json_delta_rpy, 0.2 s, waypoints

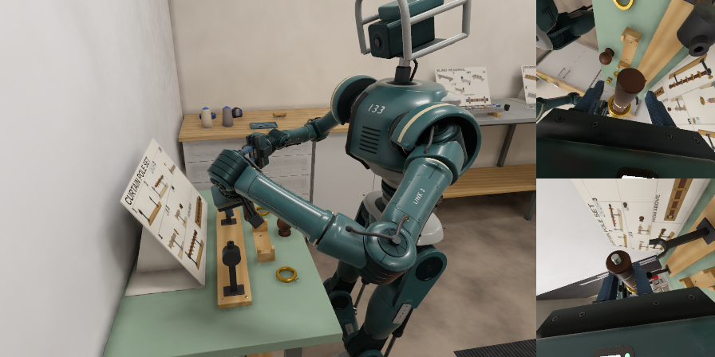R 464 -129 205, 72 69 -8, -13 2 -99, 27. L 465 148 202, -20 -63 -75, 97 -2 -24, 72. Base. Camera 518 833 605, -14 -89 -43, -99 16 -1

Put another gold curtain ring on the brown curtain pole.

{"right": {"position": {"x": 6.1, "y": -36.2, "z": 22.0}, "rotation": {"roll": 0.0, "pitch": 0.0, "yaw": -0.5}, "grip": 0.00}, "left": {"position": {"x": -8.3, "y": 43.3, "z": -4.7}, "rotation": {"roll": 1.9, "pitch": -1.7, "yaw": -3.5}}, "base": {"forward": 0.1, "left": 0.0, "turn_left": 0.0}}
